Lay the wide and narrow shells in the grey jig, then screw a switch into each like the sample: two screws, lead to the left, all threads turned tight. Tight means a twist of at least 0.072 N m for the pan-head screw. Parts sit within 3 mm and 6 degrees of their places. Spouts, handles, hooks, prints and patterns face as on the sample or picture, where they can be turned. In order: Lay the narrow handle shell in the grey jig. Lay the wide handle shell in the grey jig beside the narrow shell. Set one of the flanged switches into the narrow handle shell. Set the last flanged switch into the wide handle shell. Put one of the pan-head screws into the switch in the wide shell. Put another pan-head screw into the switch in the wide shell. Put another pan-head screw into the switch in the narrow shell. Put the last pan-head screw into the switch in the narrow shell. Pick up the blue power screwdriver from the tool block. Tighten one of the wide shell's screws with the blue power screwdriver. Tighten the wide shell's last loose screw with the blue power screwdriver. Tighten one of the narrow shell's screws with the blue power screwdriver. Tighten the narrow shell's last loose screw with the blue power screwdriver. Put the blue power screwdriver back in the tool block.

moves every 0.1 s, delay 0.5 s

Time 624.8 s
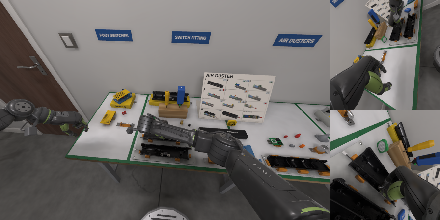C545 R496647346536592485509512599000t515537624i516558625m507544569r490541561l479540555e547593298 L397622338500600500418500442018t515476624i515430625m506457574r490460566l478461560e367560253

R501500498
R501500498
R502500499
hold
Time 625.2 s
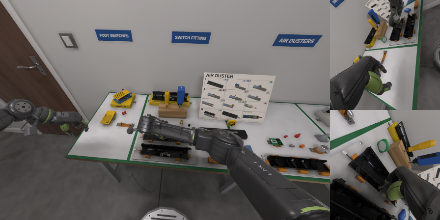C545 R496649346536592485510512599000t515537624i516558625m507544569r490541561l479540555e548591299 L397622338500600500418500442018t515476624i515430625m506457574r490460566l478461560e367560253

hold
R501500500
hold
R500499498
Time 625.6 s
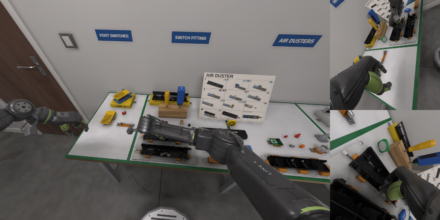C545 R496649346536592485510512599000t515537624i516558625m507544569r490541561l479540555e548591299 L397622338500600500418500442018t515476624i515430625m506457574r490460566l478461560e367560253

R500499498
hold
hold
hold
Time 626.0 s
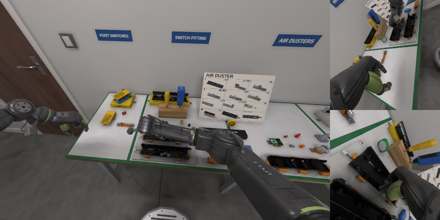C545 R496649346536592485510512599000t515537624i516558625m507544569r490541561l479540555e548591299 L397622338500600500418500442018t515476624i515430625m506457574r490460566l478461560e367560253

hold
hold
hold
hold
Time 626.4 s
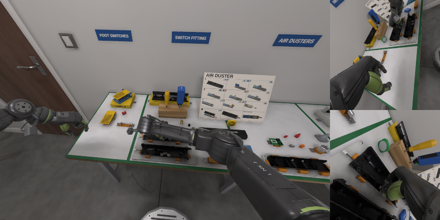C545 R496649346536592485510512599000t515537624i516558625m507544569r490541561l479540555e547591299 L397622338500600500418500442018t515476624i515430625m506457574r490460566l478461560e367560253

hold
hold
hold
hold
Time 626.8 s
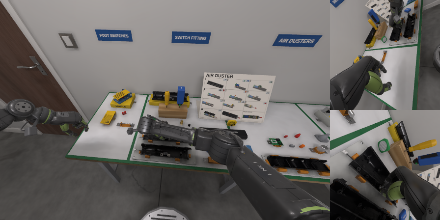C545 R496649346536592485510512599000t515537624i516558625m507544569r490541561l479540555e547591299 L397622338500600500418500442018t515476624i515430625m506457574r490460566l478461560e367560253

hold
hold
Rl500500501
Rt501500500i500499500m500500501r500500501
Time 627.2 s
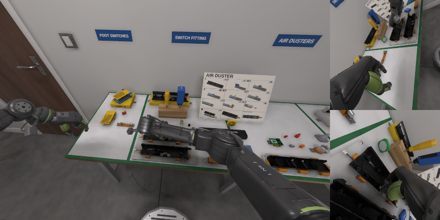C545 R496649346536592485510512599000t515537624i516558625m507544569r490541561l479540555e547591299 L397622338500600500418500442018t515476624i515430625m506457574r490460566l478461560e367560253

Rt500496500i500503500m500500502r500500502l500500502
Rt500494501i499505501l500500503
Rt500494501i499505500m500500502r499500502l500500502
Rt500493501m500500502r499500502l500500502
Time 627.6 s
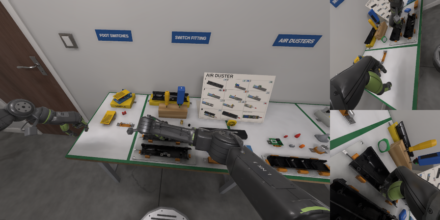C545 R496649346536592485510512599000t515537624i516558625m507544569r490541561l479540555e547591299 L397622338500600500418500442018t515476624i515430625m506457574r490460566l478461560e367560253

Rt500492501i500501500m500500502r500500502
Rt500492501
Rt500491502m500500501r500499501l501499500
Rr500499501l501499500
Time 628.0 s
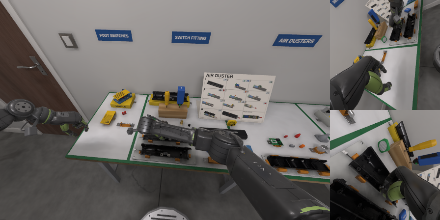C545 R496649346536592485510512599000t515536623i516559625m507544570r490541562l478540556e547591299 L397622338500600500418500442018t515476624i515430625m506457574r490460566l478461560e367560253

R501499498t501491502l501499501
R501497497t501490502m499500501
R501496497
R501496498t500497501
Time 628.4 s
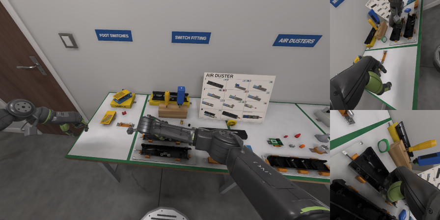C545 R496649346536592485510512599004t515534623i515563625m507544573r490541565l478540559e547591299 L397622338500600500418500442018t515476624i515430625m506457574r490460566l478461560e367560253

Rt500504500
Rt500505499
Rt500504499
R501498499
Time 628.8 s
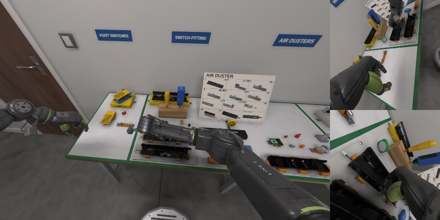C545 R496649346536592485510512599009t515530624i515563626m506544574r490540566l479539560e548591299 L397622338500600500418500442018t515476624i515430625m506457574r490460566l478461560e367560253

R501491500
R502483501e501487507
R503480504e503481509
R504482506e501484507
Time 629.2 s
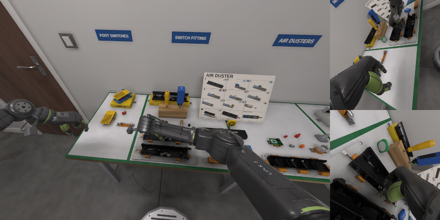C545 R496648346536592485510512599011t516528625i515563626m506544574r490540566l479539560e548591299 L397622338500600500418500442018t515476624i515430625m506457574r490460566l478461560e367560254

R503489504
hold
hold
hold
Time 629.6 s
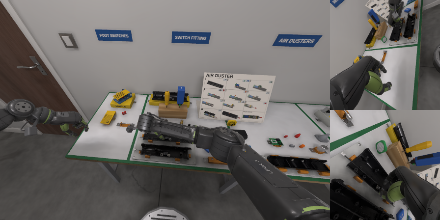C545 R496646346536592485510512599008t516530624i515563626m506544574r490540566l479539560e548588301 L397622338500600500418500442018t515476624i515430625m506457574r490460566l478461560e367560253

R510499493501500500500t499502499i500497499l500500499
R522499487502500500500t500507498i501492498m500500498r500500498l500501498
R533499483503500500500t500502499i500497499m500499500r500500499l500500499
R539499479504500500500t501505499i501495499m500500498r500500499l500500499
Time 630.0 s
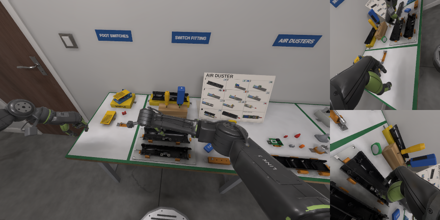C545 R497640348536592485510512599008t516530624i515563626m506544574r490540566l479539560e549584302 L397622338500600500418500442018t515476624i515430625m506457574r490460566l478461560e367560253

R544499476504500500500t501509497i502492497m500500497r500500497l500500497e545503492
R546499474503500499500t501510497i502491497l501500497e547499490
R547499474504500499500t499493502i498507502m500500502r500500502l500500502
R547499474504500499500t499492503i498509503r500500502l500499502
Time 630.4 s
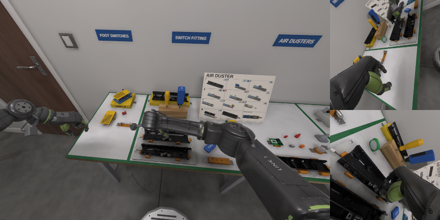C545 R503640345536592487510510599002t515534623i516558624m506544573r490540565l479539559e555585302 L397622338501600500418500442018t515476624i515430625m506457574r490460566l478461560e367560253

R547499474504500499500r500500502l500500502
R547499474504501499500m500500501r500500502l500500501e543495477
R547500474504501499500e543492474
R545500475504500500500r500500501e541490471
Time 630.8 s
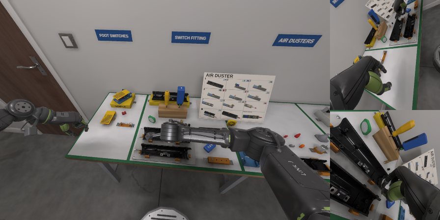C545 R522640335537593493509504599000t516540621i518552623m506544571r490540562l479539556e575587298 L397622338500600500418500442018t515476624i515430625m506457574r490460566l478461560e366560253

R539505478503500500500
R530511484502500499500
R517516491
R506517497
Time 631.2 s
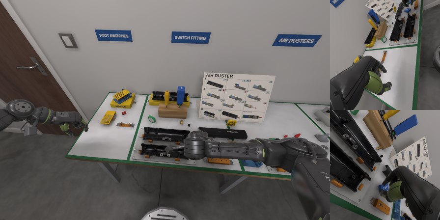C545 R542640324538593499510497599005t515532624i516561625m506544574r490540566l478539559e595586289 L396622338500600500418500442018t515476624i515430625m506457574r490460566l478461560e366561254

R501511499
hold
hold
hold
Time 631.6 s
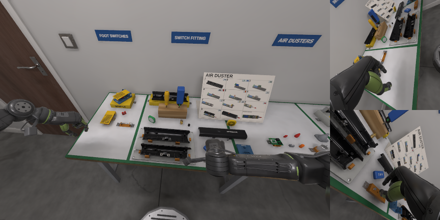C545 R557643316538592503510493599005t515532624i516561625m506544574r490540566l478539559e610583277 L396622338500600500418500442018t515476624i515430625m506457574r490460566l478461560e366561254

R501504499
R500509500
R500510500
R500508499
R500504499
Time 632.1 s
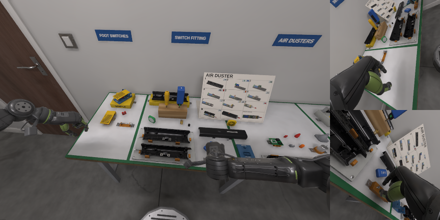C545 R557647316538592503509493599005t515532624i516561625m506544574r490540566l478539559e610585275 L396622338500600500418500442018t515476624i515430625m506457574r490460566l478461560e366561254

hold
R501500499
hold
hold
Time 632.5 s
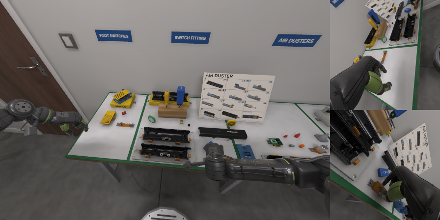C545 R557650316538592502510493599005t515532624i516561625m506544574r490540566l478539559e610587275 L396622338500600500418500442018t515476624i515430625m506457574r490460566l478461560e366561254

hold
Rt500501500i500499500
Rt500504499i500497499m500500498r500500498l501500499
Ri500497499m500500497r500500497l501501498
Rt501503499m500500497r500500497
Rm500500497l500501498
Rr500501498l500500498
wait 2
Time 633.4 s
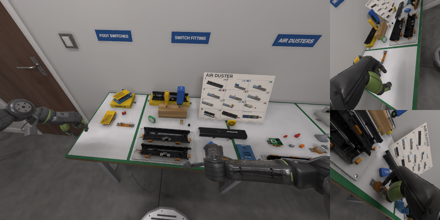C545 R557652316538592503510493599002t514534624i516560625m506544573r490540565l479539559e609587275 L396622338500600500418500442018t515476624i515430625m506457574r490460566l478461560e366561254

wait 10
R501499500
hold
hold
Rm500500499
hold
hold
hold
R500499499
R500498499
hold
hold
hold
hold
hold
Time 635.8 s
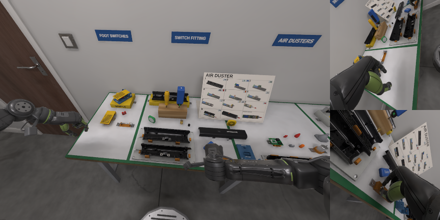C545 R557652316538592503510493599003t515534624i516559625m506544569r490541562l479540556e609587275 L396622338500600500418500442018t515476624i515430625m506457574r490460566l478461560e366561254

R501495499
R501491499
R501488499
R501486499e502492504
R497480499t500501500
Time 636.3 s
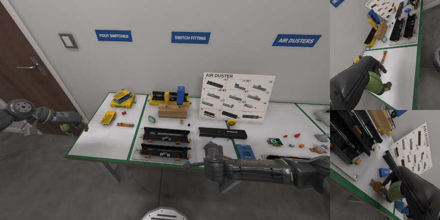C545 R557651316538592503510493599002t515535624i516558624m506544569r490541562l479540556e609587275 L396622338500600500418500442018t515476624i515430625m506457574r490460566l478461560e366561254

R491477500
R476483503498500501500i500499500
R461492505497500501500
R452498506497500500500e455513531
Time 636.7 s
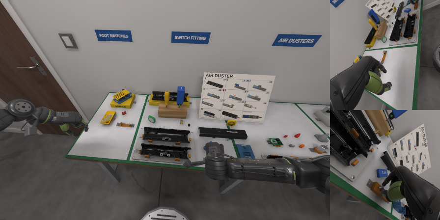C545 R557647316538592503510493599001t515535623i516558624m506544569r490541562l479540556e610586275 L396622338500600500418500442018t515476624i515430625m506457574r490460566l478461560e366561254

R450500506497500500500e452511529
R450499506497500500500e451510525
R450499505497500501500e450510520
R451499505497500501500e450508516
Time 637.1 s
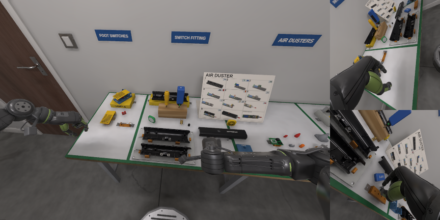C545 R549640317537593501510495599000t515536623i516558625m506544569r490541562l479540556e607584280 L396622338500600500418500442018t515476624i515430625m506457574r490460566l478461560e366561254

R452499505497500501500e451505513
R457499505497500501500
R464501505498500501500
R479507502499500500500
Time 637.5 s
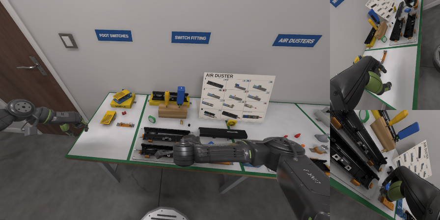C545 R527640320538593497510500600000t515536623i516558625m506544569r490541562l479540556e587590292 L397622338500600500418500442018t515476624i515430625m506457574r490460566l478461560e367561254

R492512500
R499509499
R501503499500500501500
hold
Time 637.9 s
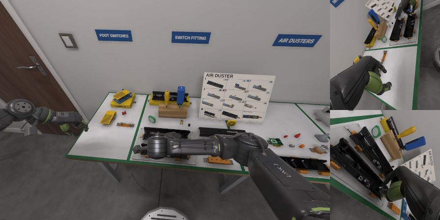C545 R507640322537593492510504599000t515536623i516558625m506544569r490541562l479540556e566592298 L397622338500600500418500442018t515476624i515430625m506457574r490460566l478461560e367560254

hold
R501501496
R501504494
R501505495
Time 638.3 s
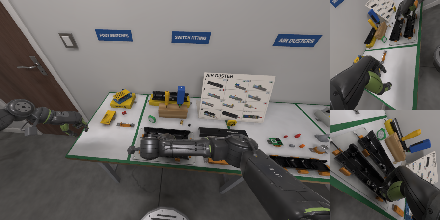C545 R503644323537592491510505599000t515536623i516558625m506544569r490541562l479540556e560594297 L397622338500600500418500442018t515476624i515430625m506457574r490460566l478461560e367560254

R501504497
hold
R500500499
hold
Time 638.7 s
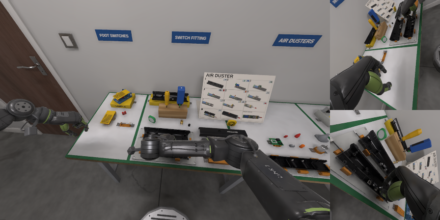C545 R503645322537593491510505599000t515536623i516558625m506544569r490541562l479540556e560595297 L397622338500600500418500442018t515476624i515430625m506457574r490460566l478461560e367560254

hold
R502500499
R502501499
R501502499
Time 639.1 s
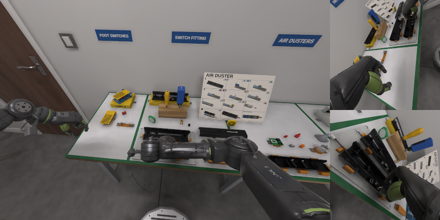C545 R503646321537593491510505599000t515536623i516558625m506544569r490541562l479540556e560596297 L397622338500600500418500442018t515476624i515430625m506457574r490460566l478461560e367560254

R501502499
R501501499
R501501499
R501501500
hold
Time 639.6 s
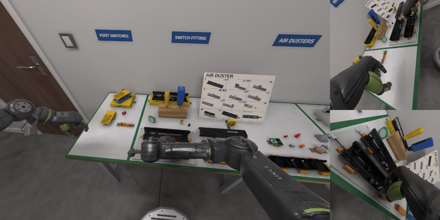C545 R503647321537593491510505599000t515536623i516558625m506544569r490541562l479540556e560596296 L397622338500600500418500442018t515476624i515430625m506457574r490460566l478461560e367561254

R500500499
hold
R501500498
hold
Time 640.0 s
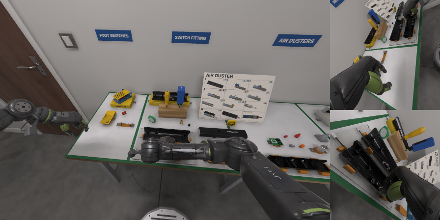C545 R503648321537593491510505599000t515536623i516558625m506544569r490541562l479540556e560596296 L397622338500600500418500442018t515476624i515430625m506457574r490460566l478461560e367560254

R502500499
hold
hold
R501500500
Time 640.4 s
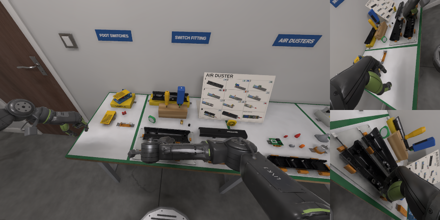C545 R503648321537593491510505599000t515536623i516558625m506544569r490541562l479540556e560597296 L397622338500600500418500442018t515476624i515430625m506457574r490460566l478461560e367560254

hold
R500500499
hold
hold
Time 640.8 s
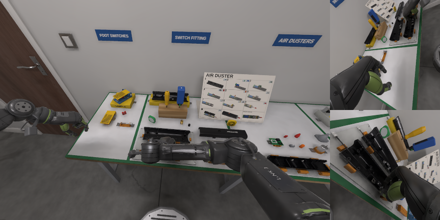C545 R503649321537593491510505599000t515536623i516558625m506544569r490541562l479540556e560597296 L397622338500600500418500442018t515476624i515430625m506457574r490460566l478461560e367560254

hold
hold
Rt500499500i500499500
Rt500498500i500502500
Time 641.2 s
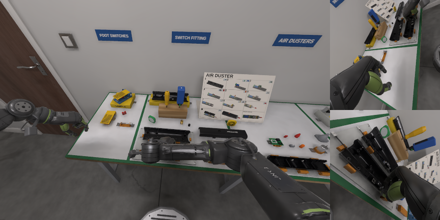C545 R503649322537593491510505599000t515535624i516558625m506544569r490541562l479540556e560597296 L397622338500600500418500442018t515476624i515430625m506457574r490460566l478461560e367560254

hold
hold
Rt500498500i499503500m500500502r500500502l500500502
Rt500498501i499503501m500499503
R501498499t500498501m500499504r500500502l500499502
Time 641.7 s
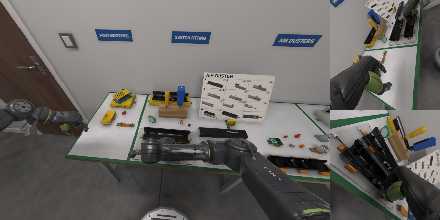C545 R503649321537593491510505599000t515535624i516558625m506544569r490541562l479540556e560597296 L397622338500600500418500442018t515476624i515430625m506457574r490460566l478461560e367561254

R501497499i500502501m500500502r500500502l500500502
R501495499i500501500m500500502
Rr500500502l500500501
R501497499
hold
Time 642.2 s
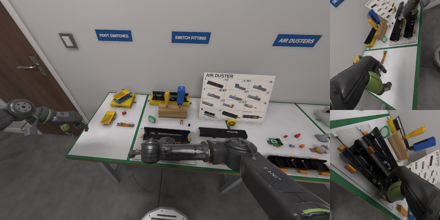C545 R503649321537593491510505599004t515533624i516560625m506544570r490541563l479540557e560597296 L397622338500600500418500442018t515476624i515430625m506457574r490460566l478461560e367561254

hold
hold
R501488499
R503478499e501490506
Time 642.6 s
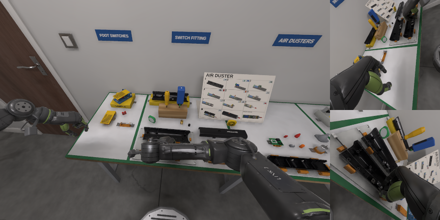C545 R503648321537593491510505599007t515531625i516563625m506543574r490541565l478539559e560597296 L397622338500600500418500442018t515476624i515430625m506457574r490460566l478461560e367560254

R509476501503503502500e507488506
R517481502505508504500e514489505
R525489504507511505500e521491502
R531496505508513506500e525495498
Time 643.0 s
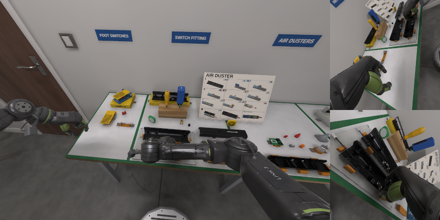C545 R503647321537593491510505599007t515531625i516563625m506543574r490541566l478539559e560597296 L397622338500600500418500442018t515476624i515430625m506457574r490460566l478461560e367560254

R533498506509515507500e527498495
R532499505509515507500e526500493
R532499505509515507500e525501490
R532499505509514506500
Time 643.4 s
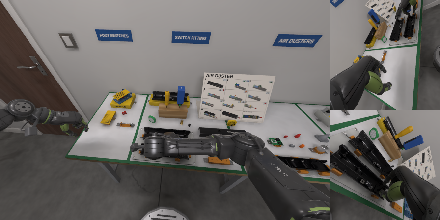C545 R507639322534594493515502599007t515531625i516563625m506543574r490541566l478539559e564592298 L397622338500600500418500442018t515476624i515430625m506457574r490460566l478461560e367561254

R532499506509514506500
R532500505509515507500
R532499505509515507500
R533499505509514506500e522500487
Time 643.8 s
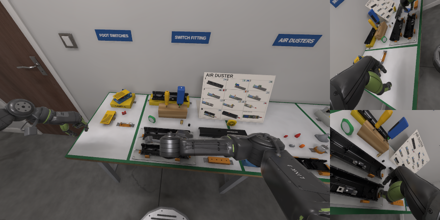C545 R521638325522598501539491592007t515531625i516563625m506543574r490541566l478539559e576591296 L397622338500600500418500442018t515476624i515430625m506457574r490460566l478461560e366560254

R532499505509514506500e521499487
R532499505509514507500e520500485
R532500505509515507500e519501484
R532500505509515507500e517500484
